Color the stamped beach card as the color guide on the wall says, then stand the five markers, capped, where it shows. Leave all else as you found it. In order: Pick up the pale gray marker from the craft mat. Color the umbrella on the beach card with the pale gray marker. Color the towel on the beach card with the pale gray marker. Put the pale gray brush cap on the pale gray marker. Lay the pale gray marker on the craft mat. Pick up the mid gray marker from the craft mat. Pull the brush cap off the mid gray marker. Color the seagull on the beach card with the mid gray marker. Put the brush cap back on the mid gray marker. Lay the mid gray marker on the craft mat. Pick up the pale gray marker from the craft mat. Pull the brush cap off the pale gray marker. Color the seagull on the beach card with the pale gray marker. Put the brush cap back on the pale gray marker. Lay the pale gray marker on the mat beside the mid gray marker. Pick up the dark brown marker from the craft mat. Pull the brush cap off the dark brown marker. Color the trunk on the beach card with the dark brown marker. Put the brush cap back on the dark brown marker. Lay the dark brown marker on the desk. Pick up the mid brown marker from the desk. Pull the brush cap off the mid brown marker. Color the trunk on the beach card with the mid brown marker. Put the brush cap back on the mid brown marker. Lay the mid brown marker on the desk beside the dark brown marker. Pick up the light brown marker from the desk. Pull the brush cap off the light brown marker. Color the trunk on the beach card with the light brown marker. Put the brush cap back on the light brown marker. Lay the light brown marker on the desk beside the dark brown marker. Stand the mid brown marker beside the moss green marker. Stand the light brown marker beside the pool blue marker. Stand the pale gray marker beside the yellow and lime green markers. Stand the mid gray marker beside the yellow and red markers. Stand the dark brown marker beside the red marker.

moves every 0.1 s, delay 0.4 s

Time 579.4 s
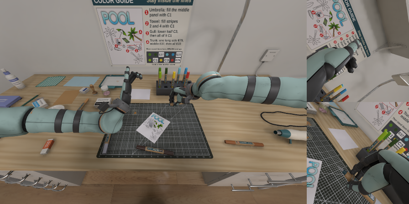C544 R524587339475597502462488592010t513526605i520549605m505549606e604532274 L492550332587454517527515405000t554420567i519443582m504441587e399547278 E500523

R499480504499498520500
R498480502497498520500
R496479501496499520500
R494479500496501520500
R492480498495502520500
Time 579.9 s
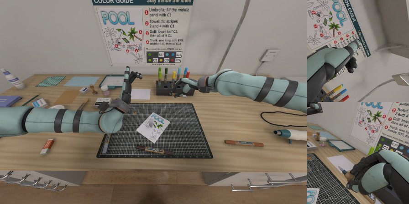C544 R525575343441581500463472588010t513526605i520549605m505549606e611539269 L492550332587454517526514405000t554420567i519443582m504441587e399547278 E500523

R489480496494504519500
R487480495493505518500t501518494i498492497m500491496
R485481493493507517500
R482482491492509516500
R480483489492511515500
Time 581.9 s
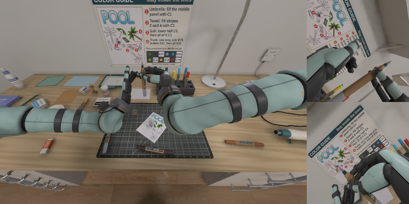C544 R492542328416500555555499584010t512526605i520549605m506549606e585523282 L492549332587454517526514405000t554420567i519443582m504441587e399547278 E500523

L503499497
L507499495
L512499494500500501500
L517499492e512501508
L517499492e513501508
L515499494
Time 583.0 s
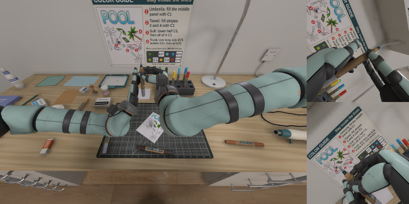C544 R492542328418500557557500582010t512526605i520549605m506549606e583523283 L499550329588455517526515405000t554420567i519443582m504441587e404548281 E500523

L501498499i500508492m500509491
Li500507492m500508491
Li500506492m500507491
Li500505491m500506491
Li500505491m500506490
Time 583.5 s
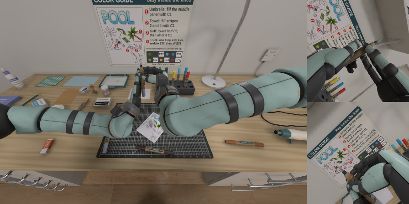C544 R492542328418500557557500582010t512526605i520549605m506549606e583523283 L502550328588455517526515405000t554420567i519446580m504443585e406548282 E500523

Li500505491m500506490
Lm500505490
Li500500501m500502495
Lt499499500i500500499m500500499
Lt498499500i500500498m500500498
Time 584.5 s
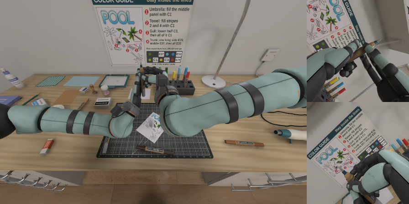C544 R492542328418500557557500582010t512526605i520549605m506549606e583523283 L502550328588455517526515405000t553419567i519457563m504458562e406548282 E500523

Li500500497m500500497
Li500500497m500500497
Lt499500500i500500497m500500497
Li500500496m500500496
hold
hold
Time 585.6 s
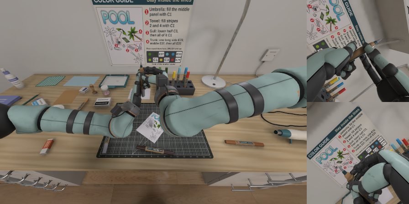C544 R492542328418500557557500582010t512526605i520549605m505549606e583523283 L502550328588455517526515405000t546416565i519459556m504459554e406548282 E500523

Lt502501501i501499494m500498494
Lt505502501m500498494
Lt507503502i500498494
Rm500494498 Lt507503501i500498495m500497494
Li500498495
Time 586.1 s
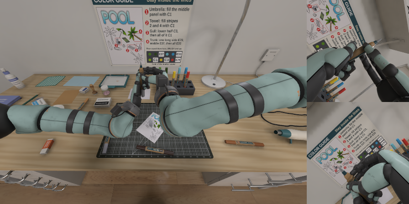C544 R492542328418500557557500582010t512525605i520548605m505548605e583523283 L502550328588455517526515405000t546416565i519460554m504460551e406548282 E500523

Rt502515496i499496499m500496499 Li500498495
Rt501506499i500499500m499499500 Lt502501501
Rt500501500i500501500m500501500
Rt500499500i500502500m500502500
Ri500503500m500503500
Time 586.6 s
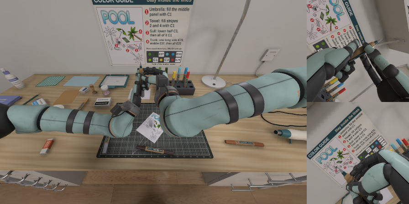C544 R492542328418500557557500582010t512523605i519546604m506546605e583523283 L502550328588455517526514405000t553419566i519461551m505462547e406548282 E500523

Rt501500499i500504500m500503500
Rt502498499i500506500m500507500
Rt502495498i501511501m500512500
Rt503496498i501510501
hold
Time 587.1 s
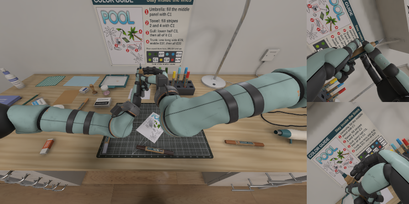C544 R492542328418500557557500582016t511519606i519548604m506548605e583523283 L502550328588455517526515405000t555419566i519462549m505463546e406548282 E500523

Rt501501500
Rt500502500i500502500
Rt499503501
R504499496
R509498493e507497496
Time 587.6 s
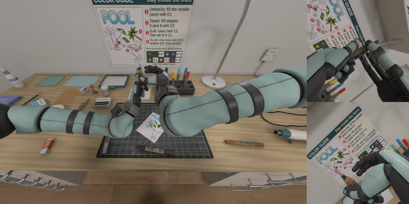C544 R492542328418500557557500582033t513514604i520560605m505560605e583523283 L502550328588455517526515405000t555419566i519462549m505463546e406548282 E500523

R515498488
R519498485
R518499488
R512499492
R505499495
hold
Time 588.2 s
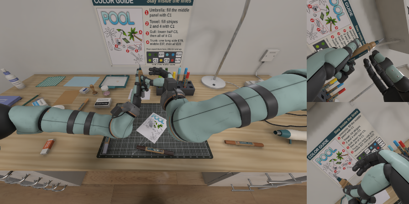C544 R497542325418500557557500582031t513517605i520562605m505561605e586522281 L502550328588455517526515405000t555419566i519462549m505463546e406549283 E500523

hold
hold
hold
R500499499500499499500 L496495500500502500500
R500500498501497499500 L491492501500504500500
R499501497501493499500 L484486502500507501500
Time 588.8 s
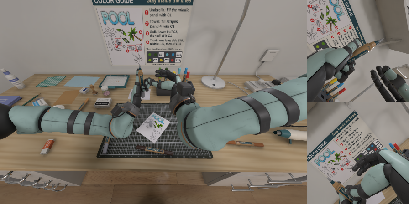C544 R501542322418500557557500582031t513517605i520562605m505561605e591522278 L502550328588455517526515405000t555419566i519462549m505463546e406549283 E500523

R498502497501490498500 L477479502500511501500
R498503496502486498500 L470472499499515501500
R497504495502483497500 L466469495498517501500
R497504495502482496500 L470471490498516500500
R497505495503481497500e518507490 L477476488497513500500
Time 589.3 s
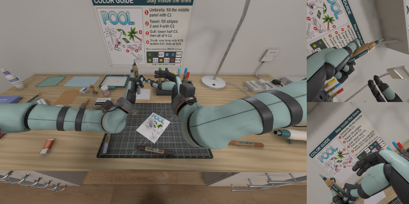C544 R500543321414501550550499586031t513517605i520562605m505561605e594523278 L497546329589456510518515403000t555419566i519462549m505463546e401545280 E500523

R498506495503481497500e514510492 L485484490497509500500
R497505495502481496500 L492490492499505499500
R497505496502481496500 L497494496500502499500
R497505496504482496500 L500497498500501500500
R496507495505482495500
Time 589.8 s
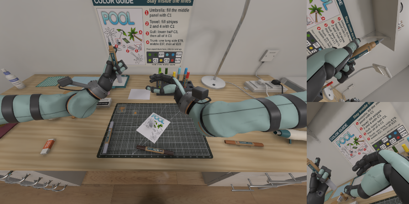C544 R498547318402505520519492598031t513517605i520562605m505561605e604528273 L481532325589456487491510401000t555419566i519462549m505463546e387533266 E500523

R495508494506482494500
R495508494507483493500
R496508495507484492500
R495509495508484492500
R495510494508485492500
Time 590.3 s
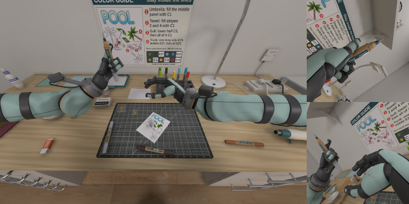C544 R496550315401512489487487598031t513517605i520562605m505561605e609536271 L480530323588456485488509401000t555419566i519462549m505463546e385532263 E500523

R496511494509487490500
R495512494512490489500
R495513494512494487500
R496515495511498486500e495477506
R497515496510502485500 Le503498503
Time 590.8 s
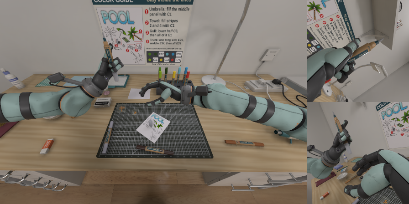C544 R494557312414532461453478585031t513517605i520562605m505561605e607555273 L480531323588456485488509401000t555419566i519462549m505463546e385532263 E500523

R499513498509506485500
R500510499508509486500e489443500
R501509498506509487500e488453499
R501508499504510488500e492482501
R501509500503513488500e494504505
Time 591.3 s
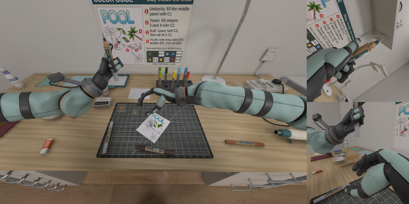C544 R492566310427558464442475578031t513517605i520562605m505561605e604546276 L480530323588456485488509401000t555419566i519462549m505463546e385531263 E500523

R502508502502515488500
R501506503501516488500
R500506502501516488500
R501506501501516488500
R502507502500515488500
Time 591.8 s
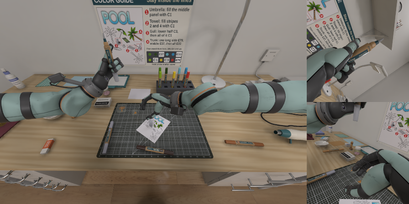C544 R493573311439578484452480585031t513517605i520562605m505561605e600530276 L480531323588456485488509401000t555419566i519462549m505463546e385531264 E500523

R502506503499515489500
R501505503498516489500
R501505503497516489500
R502505503496516490500
R502504504496516490500
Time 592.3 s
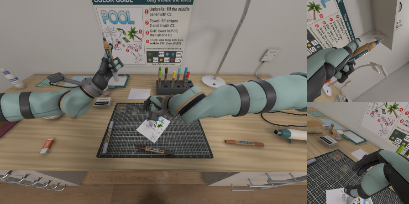C544 R494578314457590502478488597031t513517605i520562605m505561605e592527280 L480530323588456485488509401000t555419566i519462549m505463546e385531263 E500523

R502504504496516490500
R502504504496516490500
R502504504496516490500e466485499
R502504504496515490500e466486498
R502503503497514492500e470491498
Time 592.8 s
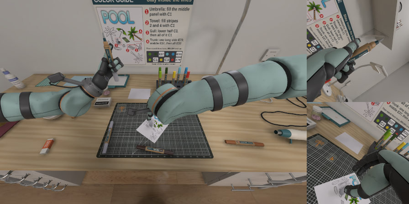C544 R496582317477597505507496600031t513517605i520562605m505561605e577520283 L480530323588456485488509401000t555419566i519462549m505463546e385531263 E500523

R502502502498511493500
R502502502498508495500 L501499499
R501501501499505497500
R501500500499503498500
hold
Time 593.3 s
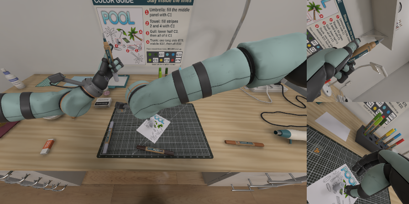C544 R497586319495600502535500594031t513517605i520562605m505561605e560512283 L480531323588455485488509401000t555419566i519462549m505463546e386531263 E500523

hold
hold
hold
L502498499
hold
L502498498
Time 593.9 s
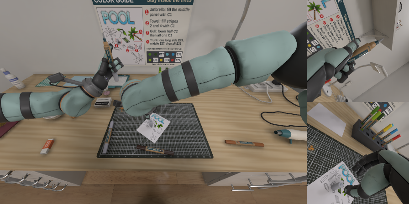C544 R497586320500600500542500591031t513517605i520562605m505561605e554511283 L480531323588456485488509401000t555419566i519462549m505463546e385531263 E500523

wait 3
R501500499501497500500
R501503499501494500500
R500507499500489500500
R500511499500484500500
R500512499500482501500
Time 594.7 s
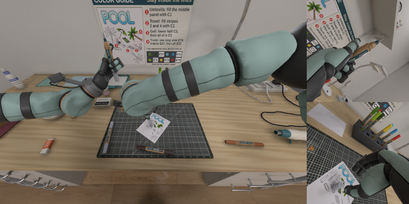C544 R497586320500600500541500591031t513517605i520562605m505561605e554511283 L480531323588456485488509401000t555419566i519462549m505463546e386531263 E500523

R500511498500484501500
R500512498500490500500
R500513499500495500500
R501512499
R501509499
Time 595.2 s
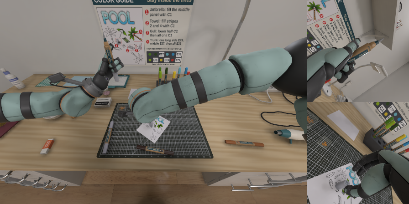C544 R497592320500600500516500599031t513517605i520562605m505561605e560517285 L480531323588456485488509401000t555419566i519462549m505463546e385531263 E500523

R501505499
hold
hold
Rt500503500i500497500m500498500
Rt500505500i500495500m500496500
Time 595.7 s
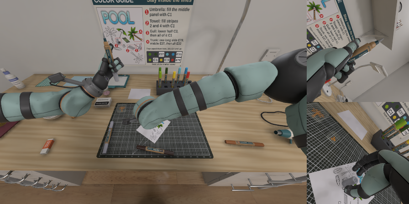C544 R497599320500600500509500600031t513517605i520562605m505561605e562523287 L480531323588456485488509401000t555419566i519462549m505463546e385531263 E500523

Rt500505500m500496500
Rt500505500i500495500m500496500
Rt500505500i500495500m500496500
Rt500504500i500495500m500496500
Rt500505500i500495500m500496500
Rt500505500i500495500m500496500
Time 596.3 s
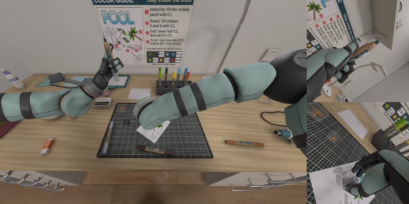C544 R497599320500600500509500600024t513521605i520558605m505558605e562523287 L480531323588456485488509401000t555419566i519462549m505463546e385531263 E500523

Rt500505500i500495500m500496500
Rt500505500i500495500m500496500
Rt500502500i500495500m500495500
Rt500502499i500498500m500499500
Rt500507498i499498499m500498499
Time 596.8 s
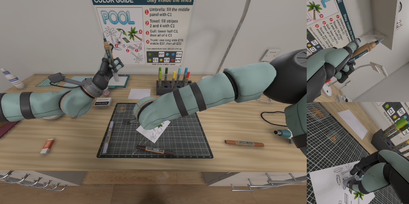C544 R497599320500600500509500600010t513528605i520550605m505552605e562523287 L480531323588456485488509401000t555419566i519462549m505463546e385531263 E500523

Rt501512496i499497498m500497498
Rt501513496i498496498m499495498
Ri499495498m499495497
Ri499494498m499494497
Rm500494497
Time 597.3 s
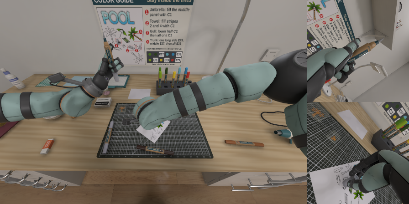C544 R497599320500600500509500600006t513530605i520547606m506550606e562523287 L480531323588456485488509401000t555419566i519462549m505463546e385531263 E500523

hold
R501497499 L501499499
R501494499 L501499500498500498500
R501489499 L501500502495500496500
R501481499 L501502504492500494500
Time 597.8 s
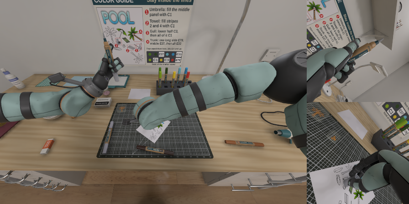C544 R497599320500600500509500600004t513532604i521546605m505550605e562523287 L480531323588456485488509401000t555419566i519462549m505463546e385531263 E500523

R504474500500498500500 L501503506488501491500
R515470505500493498500 L501504509482501487500
R527470509500488497500 L501505512478500484500
R534474512501483497500 L502506512477501482500
R537480514501479497500 L503507510476501481500e506509509
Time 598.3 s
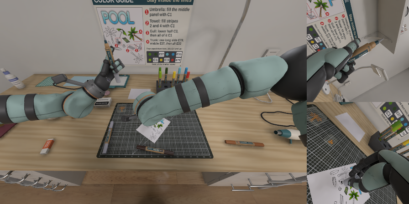C544 R497593320500600500509500600004t513531605i521546605m505550605e563520286 L480531325585448489488500401000t555419566i519462549m505463546e386532264 E500523

R534485512501477497500 L504509509475501482500e509507510
R529488510502476498500 L505509507475501482500
R522492507502476500500 L505509505475501482500
R518496506502477501500 L505509504475501483500
R514499505503477501500 L507510502475501483500
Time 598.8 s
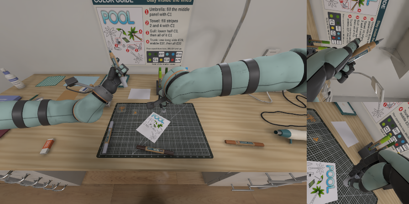C544 R511581325504600502483499599004t513531605i521546605m505550605e583518281 L479534332566426513481467407000t555419566i519462549m505463546e388538268 E500523

R511502503503476502500 L508511501475501482500
R509503502504476503500 L508512500475501482500e509502508
R506504501504477503500 L509512498475501483500
R504506500505477503500 L511512496475501483500
R501507499505477503500 L511513495474501483500
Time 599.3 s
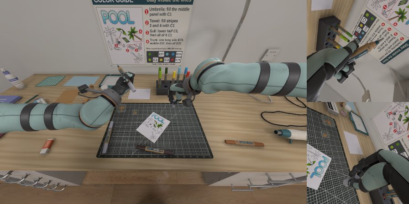C544 R522578330503600508442495581004t513531605i521546605m505550605e601525274 L481541336540423550462437432000t555419566i519462549m505463546e391541272 E500523

R500509499505477504500 L512514494474501483500
R498510498505477504500 L512514493475500483500
R497511497506477504500 L513516492475500483500e509501506
R496511497506478504500 L514516490474501483500
R496509497505482503500 L516516488474501483500
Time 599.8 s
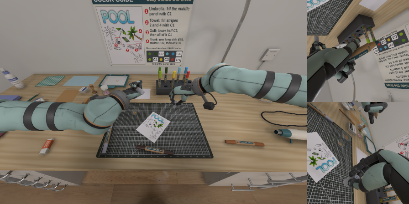C544 R525581331490598515411485543004t513531605i521546605m505550605e608534271 L487550336517450585435429471000t555419566i519462549m505463546e395542275 E500523

R496507497504486502500 L516518488475500483500
R497504498503490501500 L516519487475500483500
R498502499502494501500 L517520485474500483500
R499500499 L518520484476500484500
L517520484478500485500
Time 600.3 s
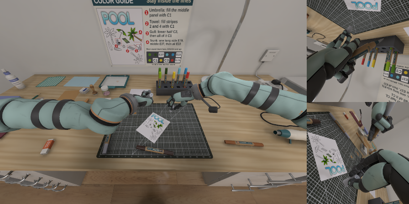C544 R523588331477596518403476505004t513531605i521546605m505550605e608548273 L495562332508493599415448503000t555419566i519462549m505463546e400544279 E500523

L514518486481500488500
L510517490486500491500
L505518494492500494500
L502520497497501498500
L500517498
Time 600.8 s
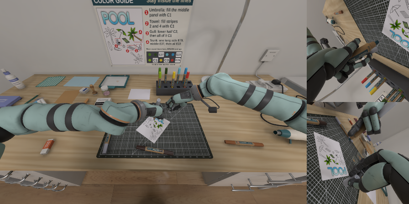C544 R522589331474595518403474497004t513531605i521546605m505550605e606552273 L504575324512536593404482519000t555419566i519462549m505463546e404551282 E500523

L499511499
L500505499
hold
hold
hold
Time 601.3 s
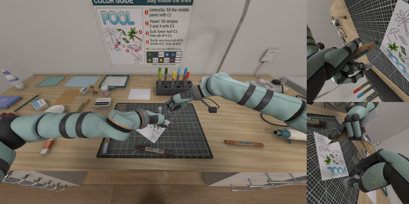C544 R522589331474595518403475497004t513531605i521546605m505550605e606552273 L506586322515545588403491521000t555419566i519462549m505463546e405560281 E500523

hold
L499498499
L498498499
R499499499
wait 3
L501503498
